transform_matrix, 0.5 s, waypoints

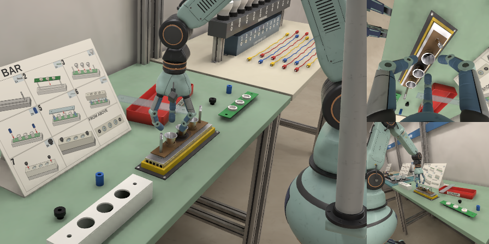R 380 102 111, 1 0 -100, 100 -1 1, 48, tips 0 -32 147, 28 16 147, -27 16 146. Base. Camera -145 1024 647, 42 -79 -45, -87 -49 5
matrix: 0.015 1.000 0.006 0.380 1.000 -0.015 -0.003 0.102 -0.003 0.006 -1.000 0.111; gripper: 0.048; thumb: 0.000 -0.032 0.147; index: 0.028 0.016 0.147; middle: -0.027 0.016 0.146
base: 0.000 0.000 0.000

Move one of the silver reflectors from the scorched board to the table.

matrix: 0.015 1.000 0.006 0.381 1.000 -0.015 -0.003 0.102 -0.003 0.006 -1.000 0.071; thumb: 0.000 -0.031 0.146; middle: -0.028 0.016 0.146
